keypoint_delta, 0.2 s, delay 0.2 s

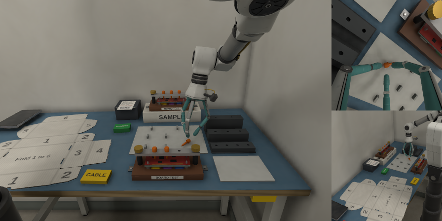R 82 390 646, -16 98 -10, -98 -17 -7, 28, tips 0 -20 199, 18 10 199, -18 10 199. Base. Camera 435, -2 41 91, 100 4 0

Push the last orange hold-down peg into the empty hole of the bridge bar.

R520508523463488445458475473i500500500m500500500 B500500500
